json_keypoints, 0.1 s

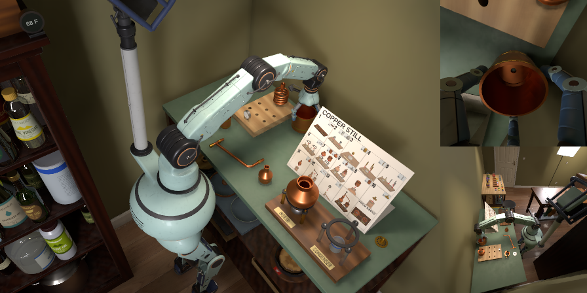R 656 15 943, 0 1 -100, 98 -17 0, 96, tips 0 -56 147, 48 28 147, -50 28 147. Base. Camera -386 -792 2157, 38 54 -75, 82 -57 0
{"arm": {"points": [655.6, 14.4, 1062.9, 598.6, 25.1, 942.9, 713.0, 5.0, 942.9], "thumb": [0.0, -55.5, 146.5], "index": [48.5, 27.6, 146.5], "middle": [-49.6, 28.2, 146.6]}, "base": [0.0, 0.0, 0.000]}

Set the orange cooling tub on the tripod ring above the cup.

{"arm": {"points": [655.7, 14.3, 1070.9, 605.9, 23.8, 950.9, 705.6, 6.3, 950.9], "thumb": [0.0, -31.0, 142.8], "index": [14.6, 8.7, 138.5], "middle": [-15.8, 9.3, 139.5]}, "base": [-0.1, 0.0, 0.000]}
